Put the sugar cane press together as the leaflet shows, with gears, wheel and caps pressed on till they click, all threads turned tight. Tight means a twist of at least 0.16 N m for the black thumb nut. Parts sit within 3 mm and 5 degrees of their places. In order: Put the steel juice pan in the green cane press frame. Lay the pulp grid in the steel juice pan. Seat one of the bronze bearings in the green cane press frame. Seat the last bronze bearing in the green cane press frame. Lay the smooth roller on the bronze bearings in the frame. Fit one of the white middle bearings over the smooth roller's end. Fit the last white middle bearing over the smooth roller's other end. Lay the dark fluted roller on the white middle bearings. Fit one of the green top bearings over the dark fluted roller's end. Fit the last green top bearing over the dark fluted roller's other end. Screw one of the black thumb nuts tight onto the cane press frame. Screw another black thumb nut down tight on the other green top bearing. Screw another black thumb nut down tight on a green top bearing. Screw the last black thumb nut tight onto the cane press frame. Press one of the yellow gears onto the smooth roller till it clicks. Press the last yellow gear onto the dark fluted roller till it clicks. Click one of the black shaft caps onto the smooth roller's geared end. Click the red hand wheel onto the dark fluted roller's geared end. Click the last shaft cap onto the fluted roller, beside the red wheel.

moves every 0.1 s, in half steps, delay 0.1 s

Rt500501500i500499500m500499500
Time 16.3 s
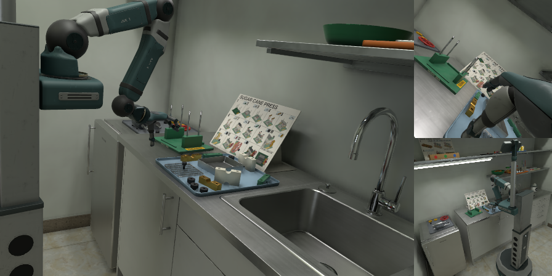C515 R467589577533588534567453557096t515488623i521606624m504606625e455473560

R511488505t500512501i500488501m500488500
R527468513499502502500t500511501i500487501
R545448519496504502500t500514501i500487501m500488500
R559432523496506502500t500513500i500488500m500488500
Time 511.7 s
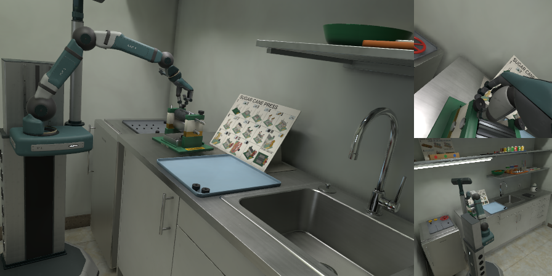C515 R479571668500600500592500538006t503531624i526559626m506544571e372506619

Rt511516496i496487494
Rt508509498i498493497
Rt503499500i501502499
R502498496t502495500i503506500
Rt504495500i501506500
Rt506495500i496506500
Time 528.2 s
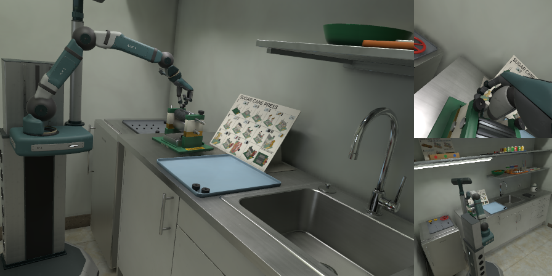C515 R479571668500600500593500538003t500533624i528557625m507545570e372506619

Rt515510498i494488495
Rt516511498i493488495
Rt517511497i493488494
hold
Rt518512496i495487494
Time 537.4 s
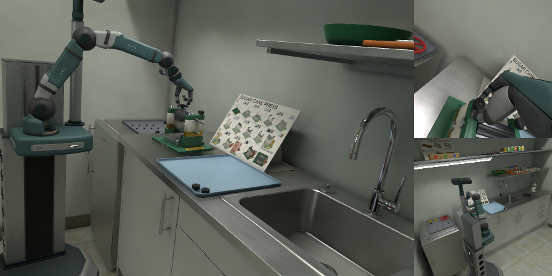C515 R479571667500600500592500538015t515524625i516565626m506543574e373506619

Rt501510498i501493498m500500499
Rt501515496i502488496m500500497
Ri502487496
Rm500500497
Rt501514497m500500497
Rm500500497
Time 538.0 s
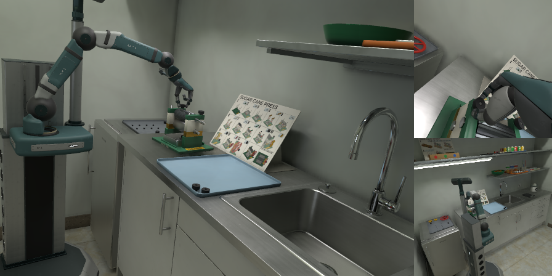C515 R479571667500600500592500538012t515527624i516564625m506544571e373506619

Rm500500497
hold
Rm500500497
hold
hold
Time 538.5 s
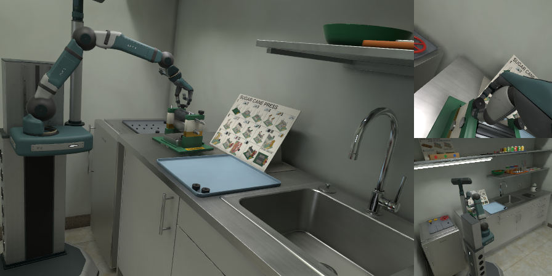C515 R479571667500600500592500538012t515527624i516564625m506544566e373506619

Rt502514496m500501498
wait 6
Rt501509498i501492498m500500501
Rt500496500i500504500m500500502
Rt498495500i502505500m500500503
Rt493497500i507503500m500500503
Rt487502500i513498500m500500503
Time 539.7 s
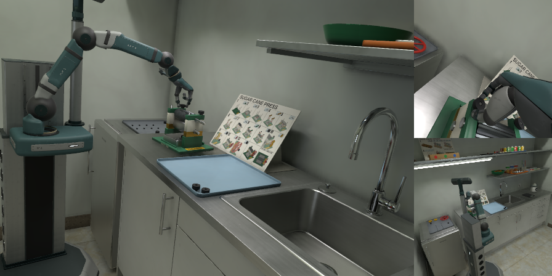C515 R479571667500600500592500538017t515524624i516567625m506545566e372506619

Rt485507500i515493500
Rt489509500i509492500m500500502
Rt499511500i501490499
Rt508514499i493486497
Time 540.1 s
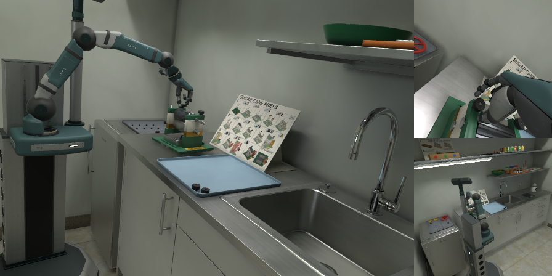C515 R479571667500600500592500538011t499528624i532563625m506544569e373506619

Rt513516498i491484495m500500501
Rt514509499i493488496
hold
Rt514509499i493489495
Rt515510498
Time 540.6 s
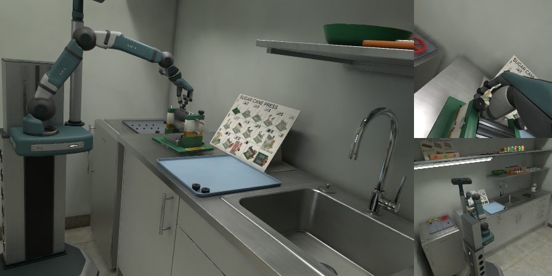C515 R479571667500600500592500538002t501534624i529558625m506544570e372506619

Ri493488494
Rt516511497i493488494m500500501
Rt517511497
Rt517512497
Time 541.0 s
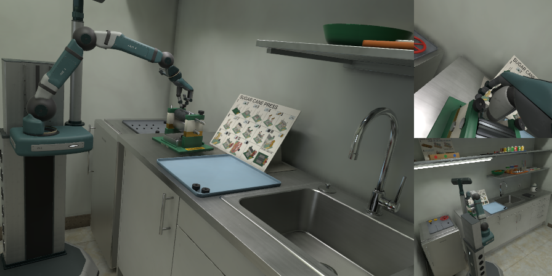C515 R479571667500600500592500538004t501533623i525559625m506544570e373506620

Rt517512497i496488495
Rt509494501i498504500
Rt509491501i500507500
Rt508491501i502507500
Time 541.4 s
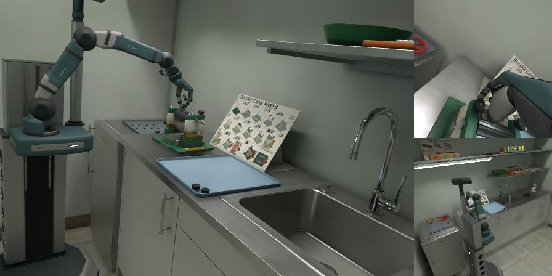C515 R479571668500600500592500538006t501532622i520561625m506544571e373507620

Rt500497500i505503500
Rt493502500i508499500
Rt489506500i509495500
Rt490507500i508494500
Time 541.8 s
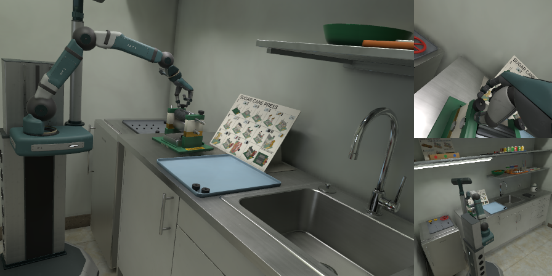C515 R479571667500600500592500538016t506524624i525567625m506544571e372506619

Rt497508501i502492500
Rt507512500i496488498
Rt513516499i491484496
Rt515510499i492488496
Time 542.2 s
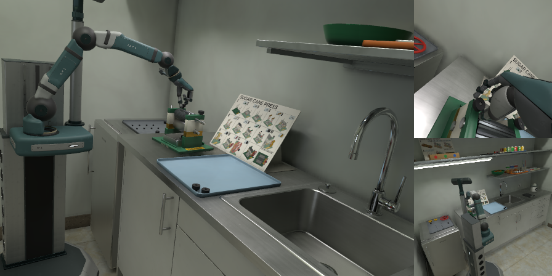C515 R479571667500600500592500538003t500533624i531558625m506544571e373506619

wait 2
Rt514509499i494489495
Rt515510498
Ri493489495
Rt516511498i494489495
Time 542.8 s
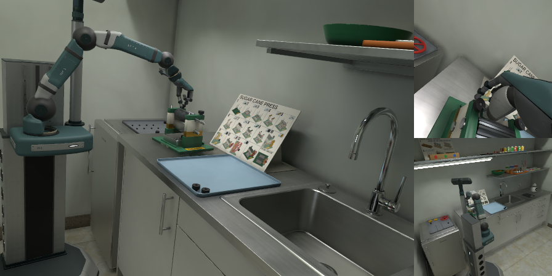C515 R479571668500600500592500538003t501533624i528558625m506544571e373506620

Rt516511498
Ri496488495
Rt513513497i496487494
Rt510506499i498494497
Rt506496501i501503499
Rt504492501i502507500
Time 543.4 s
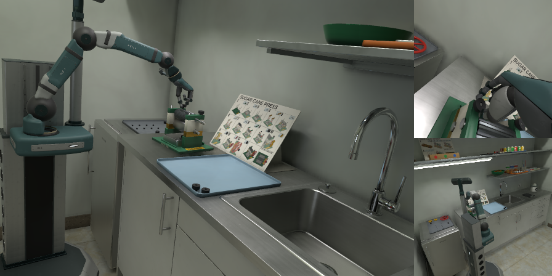C515 R479571668500600500592500538004t500533623i524560624m506544571e373506620

Rt506492502i500507501
Rt507493501i496506501
Rt508495500i493504500
Rt508497500i492502500
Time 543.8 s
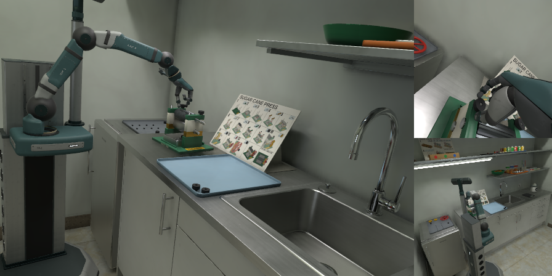C515 R479571667500600500592500538017t508524624i523568625m506544571e372506620

Rt499501500i501500500
Rt502501500i497501500m500499503
Rt503501500i497501500
Rt504504500i495502500
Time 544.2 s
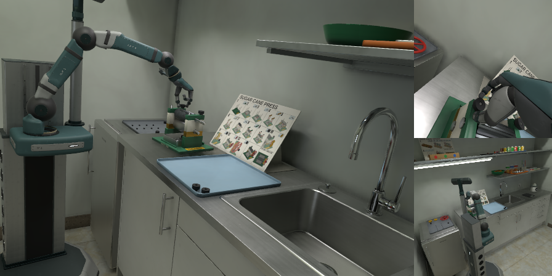C515 R479571667500600500592500538018t511524624i518569625m506544572e373506619

Rt502505500i498498500m500500501
Ri499497500
Rt501499500i500496500
Ri500496500
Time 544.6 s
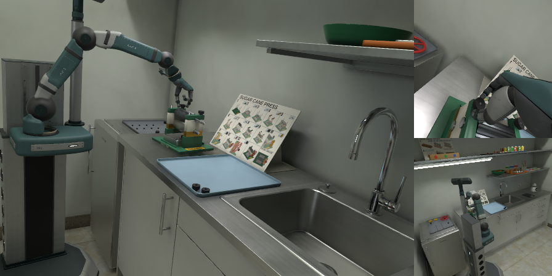C515 R479571667500600500592500538015t514526625i515568625m506543574e373506619

Ri500496500
Ri500496500
Rt500501500i500501500
Rt501507499i501495499m500500499
Rt501509498i501493498m500500497
Rt501507498i501494498
Rt501507498i501493498m500500497
Rt501508499m500500497
